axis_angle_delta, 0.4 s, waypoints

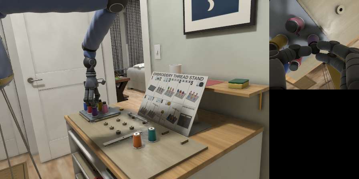R 563 15 101, -5 -6 -100, -60 -80 7, 9, tips 0 -17 157, 15 15 160, -15 14 159. Camera 344 -1099 422, 40 89 -21, 90 -42 -8

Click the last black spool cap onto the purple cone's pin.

position: 0.1 0.0 -0.2; rotation: 0.57 -0.81 -0.13 0.8; gripper: 1.7; thumb: 0.0 -0.5 0.1; index: 0.0 0.5 0.0; middle: 0.0 0.5 0.0
